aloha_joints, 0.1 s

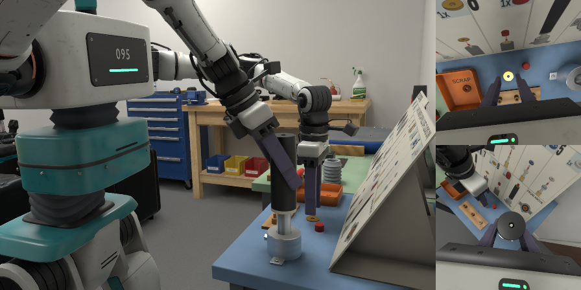R joints 118 13 -121 111 -104 47 -104, 477 30 959, 43 25 -87, 50 -86 0, 49. L joints 84 37 -99 86 -94 77 -137, 510 203 835, 0 0 -100, -12 -99 0, 42. Torso joints 369. Base. Camera 580 -641 1167, -34 92 -20, 94 33 -4
[1.466, 0.649, -1.730, 1.503, -1.640, 1.347, -2.395, 0.33, 2.058, 0.230, -2.109, 1.943, -1.822, 0.820, -1.815, 0.39, 0.369, 0.000, 0.000, 0.000]

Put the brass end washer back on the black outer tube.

[1.465, 0.649, -1.731, 1.504, -1.640, 1.347, -2.395, 0.33, 2.035, 0.223, -2.121, 1.941, -1.860, 0.813, -1.790, 0.31, 0.369, 0.000, 0.000, 0.000]
